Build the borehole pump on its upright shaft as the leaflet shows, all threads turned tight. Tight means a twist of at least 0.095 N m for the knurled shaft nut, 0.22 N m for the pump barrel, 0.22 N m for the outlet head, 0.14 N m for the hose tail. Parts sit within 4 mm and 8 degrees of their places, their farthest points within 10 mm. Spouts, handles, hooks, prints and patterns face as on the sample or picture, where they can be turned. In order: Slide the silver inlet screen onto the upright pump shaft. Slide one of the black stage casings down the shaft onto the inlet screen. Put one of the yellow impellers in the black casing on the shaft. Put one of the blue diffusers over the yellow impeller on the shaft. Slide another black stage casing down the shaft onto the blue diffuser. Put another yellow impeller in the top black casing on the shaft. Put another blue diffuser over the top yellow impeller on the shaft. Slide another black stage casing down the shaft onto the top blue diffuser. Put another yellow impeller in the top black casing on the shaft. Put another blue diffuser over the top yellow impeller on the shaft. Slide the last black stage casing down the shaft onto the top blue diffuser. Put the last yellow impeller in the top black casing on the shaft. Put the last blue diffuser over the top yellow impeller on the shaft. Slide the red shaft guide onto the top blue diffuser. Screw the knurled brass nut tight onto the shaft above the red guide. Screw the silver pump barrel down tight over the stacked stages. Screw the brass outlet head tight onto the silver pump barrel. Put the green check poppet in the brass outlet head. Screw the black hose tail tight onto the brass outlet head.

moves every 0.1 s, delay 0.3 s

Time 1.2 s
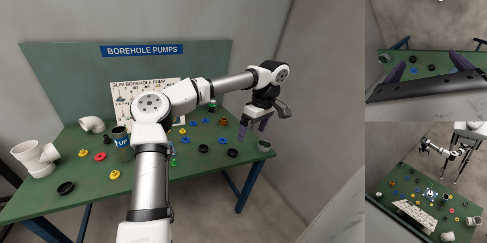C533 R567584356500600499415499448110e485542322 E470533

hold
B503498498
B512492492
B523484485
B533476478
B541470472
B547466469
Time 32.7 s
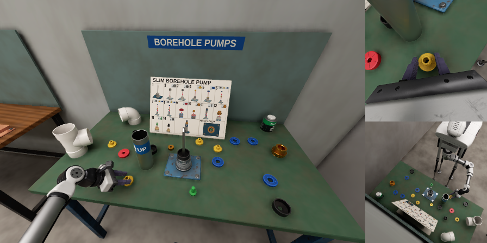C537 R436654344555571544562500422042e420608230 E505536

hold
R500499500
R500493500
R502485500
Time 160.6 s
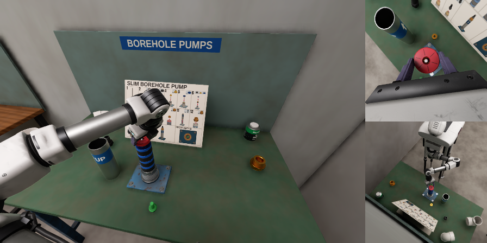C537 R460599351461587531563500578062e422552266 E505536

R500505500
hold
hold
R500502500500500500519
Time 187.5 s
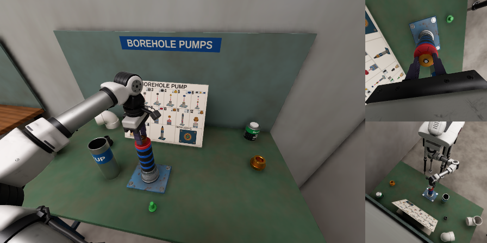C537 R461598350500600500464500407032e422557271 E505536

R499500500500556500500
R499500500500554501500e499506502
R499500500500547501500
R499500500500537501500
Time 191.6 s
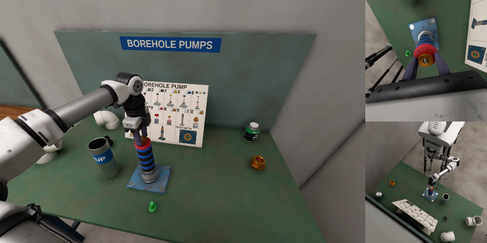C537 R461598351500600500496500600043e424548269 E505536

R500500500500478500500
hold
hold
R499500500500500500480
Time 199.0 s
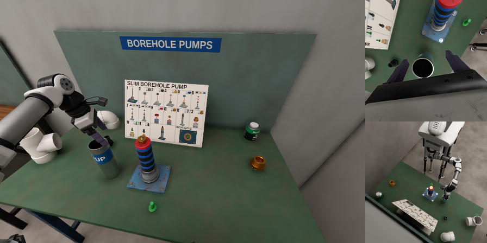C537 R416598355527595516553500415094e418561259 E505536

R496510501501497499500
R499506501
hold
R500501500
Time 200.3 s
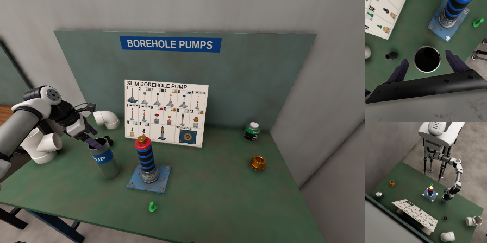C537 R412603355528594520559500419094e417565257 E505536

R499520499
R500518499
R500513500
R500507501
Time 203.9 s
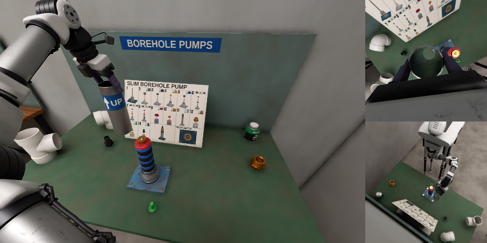C537 R439549367513594531592500461075e429541272 E505536

R537492476500494500500e498499490
R536498485500495500500e500500500
R527501493500497500500
R516501497
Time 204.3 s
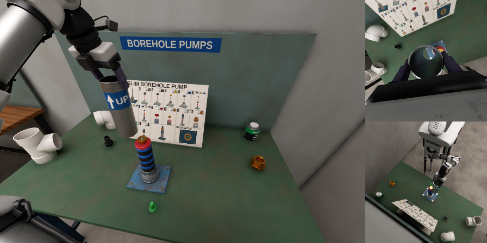C537 R453543354509594533596500473075e426542266 E505536

R508499499
R503498499500500500500
hold
R500498499
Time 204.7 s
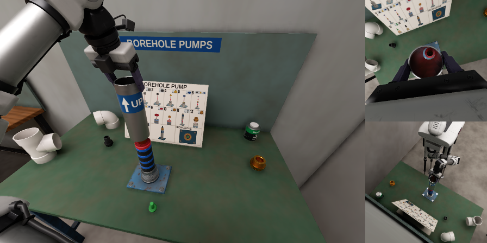C537 R461544352508594533597500475075e427542266 E505536

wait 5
R500497499
hold
hold
R500502498
R500507498501499500500
R499511498
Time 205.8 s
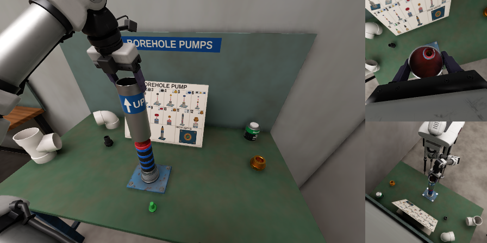C537 R461544352508594533597500476075e427542267 E505536

R499513499500500500500
R500512499
R500509499
R500507499
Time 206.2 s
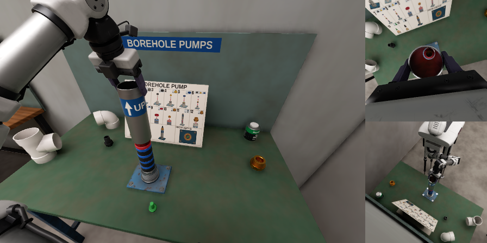C537 R461549352508594534597500476075e425545265 E505536

R500505499
R500502499
hold
hold
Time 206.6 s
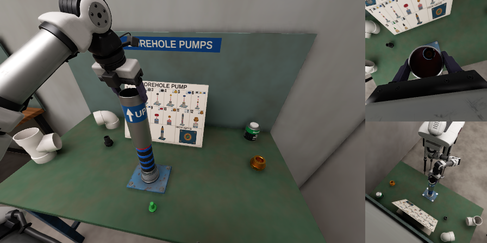C537 R461554352508594534597500476075e424547264 E505536

R500503499
R500510499
R500517499
R500521499
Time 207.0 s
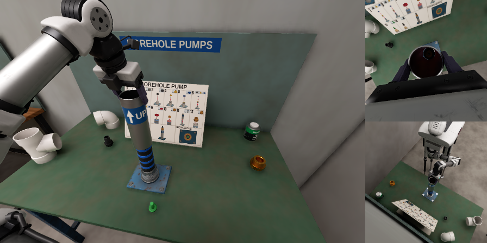C537 R461554352508594533597500476075e423548264 E505536

R500523499
R500523499
R500523499
R499523499
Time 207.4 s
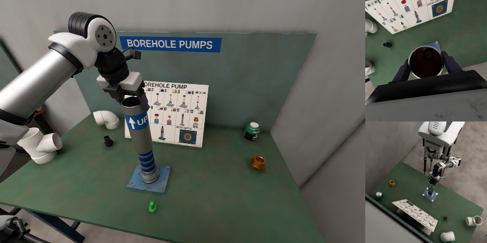C537 R461565352508594534597500476075e421554262 E505536

R500523499
R500523499
R500523499
R500523499
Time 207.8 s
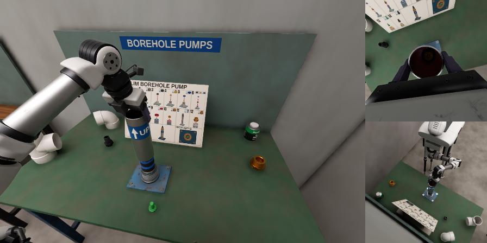C537 R461576352508594534597500476075e419560260 E505536

R500522499
R499521499
R500516499
R500510499
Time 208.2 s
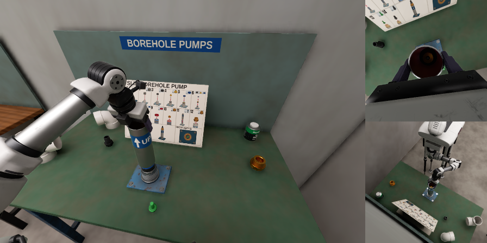C537 R461587352508594534597500476075e417566258 E505536

R500506499
R500504499
R500502499
hold
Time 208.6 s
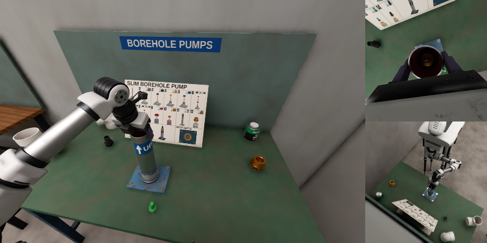C537 R461593352508594534597500476075e416570258 E505536

hold
R499502499500500501512
hold
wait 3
R500500500
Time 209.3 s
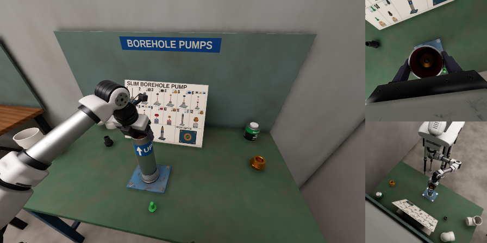C537 R461595352509594534597500476083e416570258 E505536

R500500500499500500500
R500500500497500501500
R500500499495500502500
R501500499492500502500
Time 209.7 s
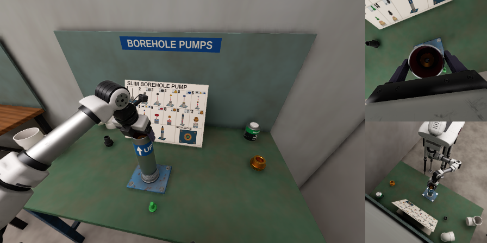C537 R461595352508594533597500476087e416570258 E505536

R501500499489500503500
R500501499486500504500
R500501498486500504500
R501500498487500503500e510477516
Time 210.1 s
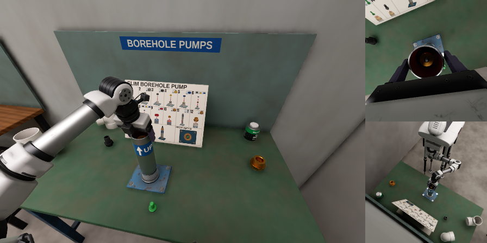C537 R461595352505597522597500476087e418565263 E505536

R501499499490500502500e510476511
R500499499494500502500
R500500500497492501500
R500500500499478500500
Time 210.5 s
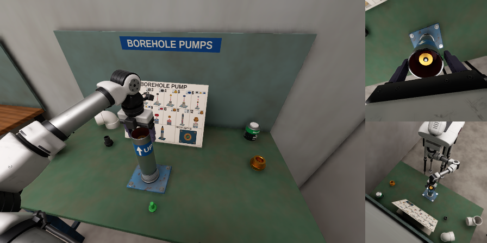C537 R462595351501600502597500476087e422556270 E505536

R500500500500463500500
R500500500500453500500e502490497
R500500501500448500500
R500500501501446499500e503489496
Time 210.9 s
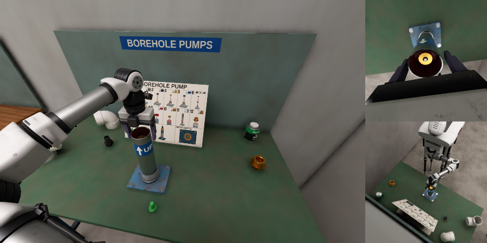C537 R462595351500600500599500516087e423552271 E505536

R499500500501445500500
R499500500500445500500e503490497
R500499500500445499500e500501501
R500500501501446499500e499503501
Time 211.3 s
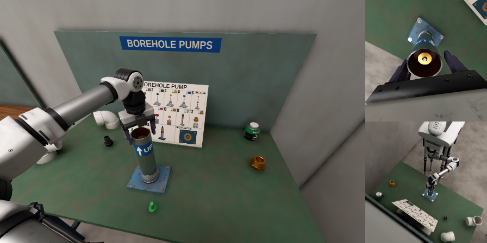C537 R461595351500600500565500576087e425547269 E505536

R500500501500446500500e500500500
R500500500500445500500e500500500
R500500500500449500500
R499500500500457500500
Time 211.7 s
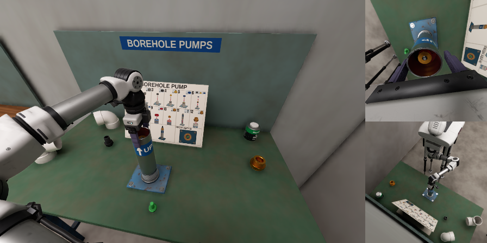C537 R461595351500600500479500598087e425547269 E505536

R500500500500471500500
R500500500500487499500
R500500500
hold
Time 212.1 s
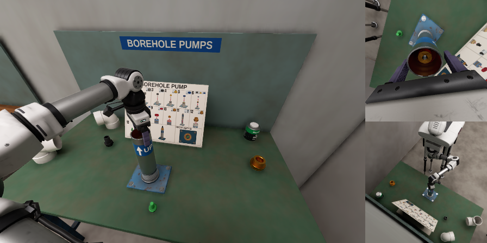C537 R461595351499600500433500574087e427543268 E505536

R500500500500500500477
hold
R500500500
hold
hold
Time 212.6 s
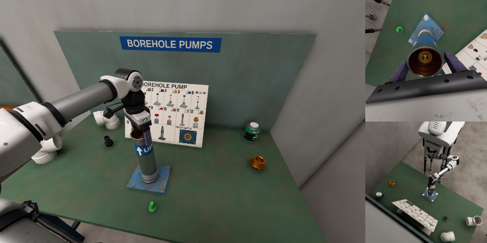C537 R461595351500600500430500572087e427543268 E505536

hold
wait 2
R499500501501515501500
R499500501501530501500
R499500501501542501500e494517505
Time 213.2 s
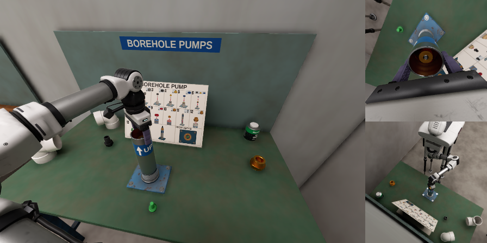C537 R461595351500600500431500572075e426543268 E505536

R499500502501550501500
R499500502501554501500
R499500503501554501500
R499500503501554501500
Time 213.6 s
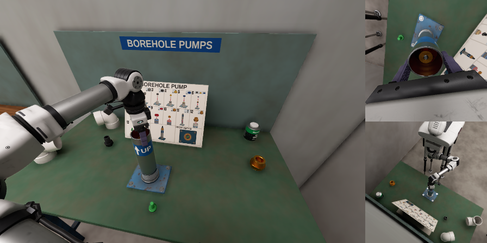C537 R462595351500600500482500598075e424549270 E505536

R499500503501554500500
R499500504500554500500e500502502
R500500504500554500500
R500500504501554501500e501500502
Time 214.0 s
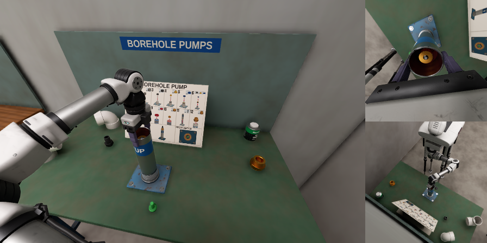C537 R462595350500600500549500587075e422556272 E505536

R501500505501554501500e501498501
R501500505501554501500e501499502
R502500505500554501500e502494501
R502500504500555501500e501499503
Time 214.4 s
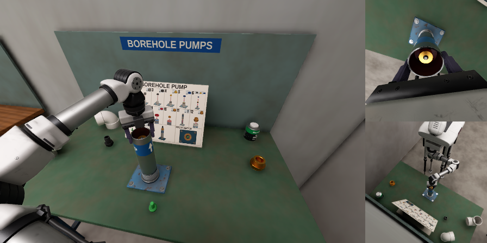C537 R461595350500600500597500525075e423556271 E505536

R502500504500555501500e501499502
R503500504501554501500e501498501
R503500503501554501500e500503503
R503500503501555501500e501498501
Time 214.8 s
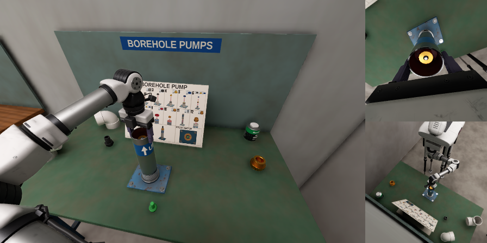C537 R461596350500600500585500448075e423556271 E505536

R503500502501555501500e501498501
R503500502501554501500e500502502
R503500502501554500500e501498500
R503500502501555500500
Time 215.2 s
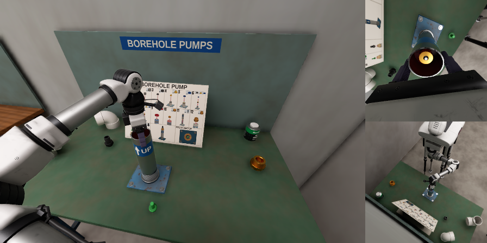C537 R461595350500600500522500402075e423556271 E505536

R503500501501555500500e500500500
R502500501500554500500e501496500
R502500501500554500500
R502500501500554500500e500499500
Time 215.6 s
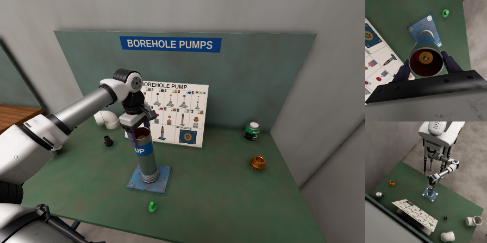C537 R461595351500600500437500423075e423556271 E505536

R502500501500553501500e501497500
R501500501500547501500
R501500501500537501500
R501500501500521501500
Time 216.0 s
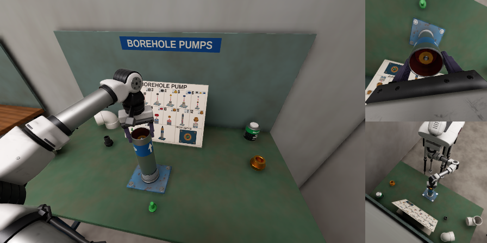C537 R461596351500600500402500481075e423556272 E505536

R501500501500508501500
hold
hold
R500500501500500501510
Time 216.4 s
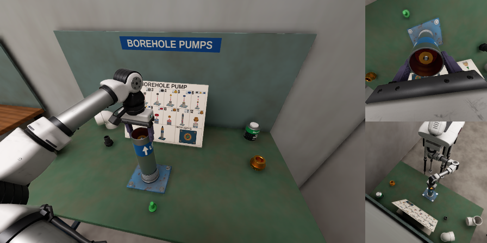C537 R461595351500600500403500525075e422558273 E505536

hold
hold
hold
hold
hold
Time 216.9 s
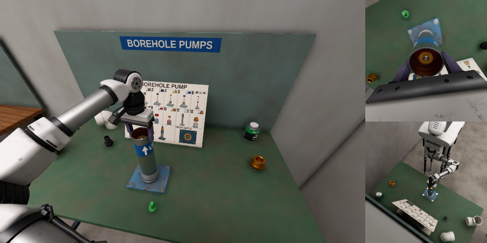C537 R461595351500600500403500525085e422558273 E505536

R500500500500498500500
R500500500501486500500
R500500500501471500500
R500499499500457499500e502486494
R501499499500449499500
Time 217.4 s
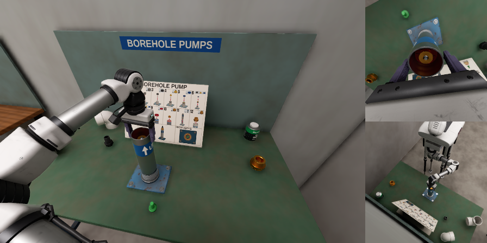C537 R461595351500600500402500522085e422558272 E505536

R500500500500446500500
R500500500500445500500
R500500500501444499500
R500500500501445499500e502493497
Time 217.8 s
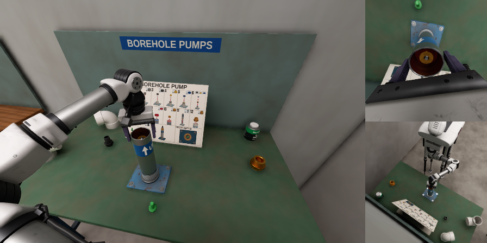C537 R461596351499600500414500448085e424551270 E505536

R500500499500445499500
R501500500500445499500e500499499
R500500500500445500500e500501501
R500500501500445500500e499504502
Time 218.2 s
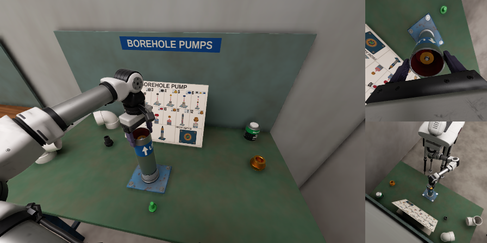C537 R461596351500600500470500405085e425546269 E505536

R500500501500445500500e500501501
R501500500501445500500e501497499
R501500500501445500500e500500500
R500500500500445499500e500500500
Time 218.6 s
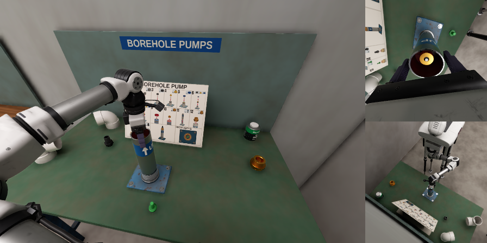C537 R461595351500600500559500419085e425547269 E505536

R500500501500445499500e499503501
R500500501500444500500
R500500500501444500500e499501500
R499499500501445500500e499501499
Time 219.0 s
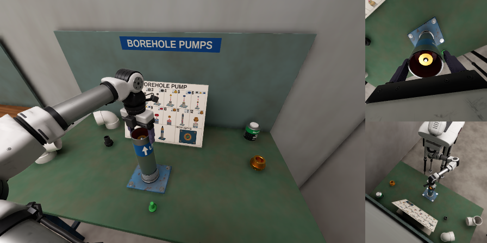C537 R461595351500600500598500478085e425547269 E505536

R499500500500445499500e498505501
R500500500500445499500e501499500
R500500501500445500500e500500500
R499500500500445500500e500500500
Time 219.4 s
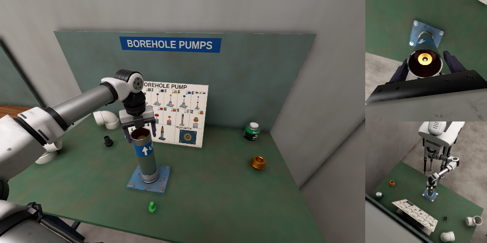C537 R461595351500600500582500557085e425547269 E505536

R500500500500445500500e499502500
R500500500500446500500e500500500
R500500500500453500500
R499500500500462500500
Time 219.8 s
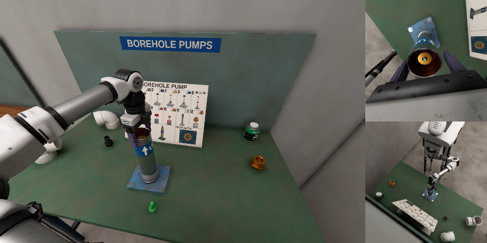C537 R461595351500600500503500600085e425547269 E505536

R499500500501478500500
hold
hold
R500500500500500500480
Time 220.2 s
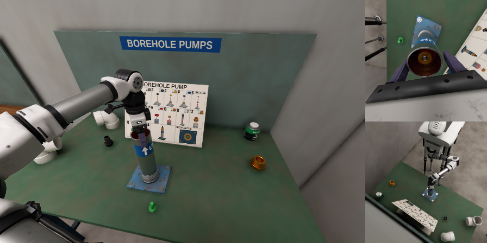C537 R461595351499600500452500588085e426544268 E505536

hold
hold
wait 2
R499500502500500500500
R499500502500503500500
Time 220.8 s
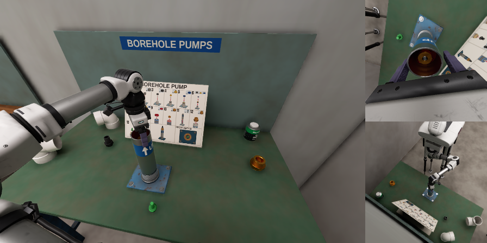C537 R461596351500600500450500586075e426544268 E505536

R499500502501514500500
R499500502501528500500e496512504
R499500502501540500500
R499500503500548500500
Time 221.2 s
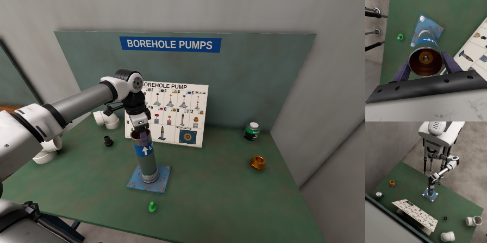C537 R461596351500600500457500590075e426545268 E505536

R499500503500552500500
R500500503500553500500
R500500503500552500500
R500500503500552500500e498510504
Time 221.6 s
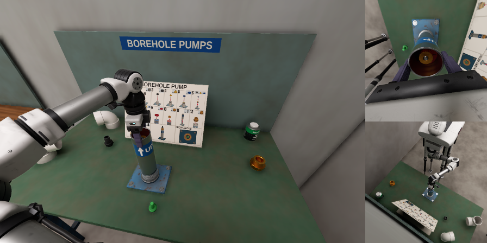C537 R461596351500600500523500597075e423551270 E505536

R500500503500553500500e500502502
R500500503500553500500
R500500503500552501500e501497501
R501500503500552501500
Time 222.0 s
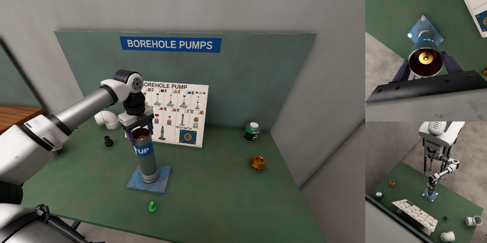C537 R461596350500600500585500553075e423555271 E505536

R501500503500553501500e501501503
R501500503500553501500e502495500
R501500503500553501500
R501500503501553501500e501498501
